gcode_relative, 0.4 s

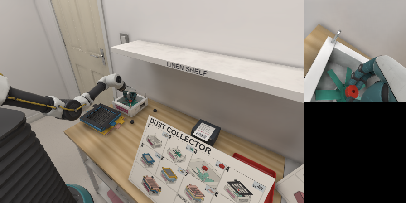R 622 -401 61, 0 0 -100, 84 -54 0, 17, tips 14 32 124, 24 64 126, 7 65 124, -9 40 60, -21 40 55. Base. Camera -220 -768 647, 81 20 -55, 23 -97 -1

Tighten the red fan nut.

G91 G1 X1.1 Y0.9 Z0.7 A0.0 B-0.3 C-33.6 S2.4
M100 (thumb) -0.8 -7.2 3.7
M100 (index) 0.3 3.6 1.8
M100 (middle) -0.3 4.0 1.8
M100 (ring) -0.9 0.9 -1.0
M100 (little) -0.1 0.6 -1.0
